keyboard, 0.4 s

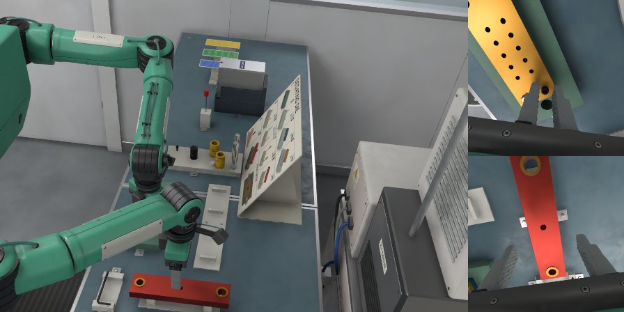R -56 934 717, 0 100 -1, -9 -1 -100, 78. L -154 1005 938, 1 100 1, 75 0 -66, 17. Base. Camera 1070, 5 63 77, 100 -7 0

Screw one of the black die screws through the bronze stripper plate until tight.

L> a1 r1 q18 x17
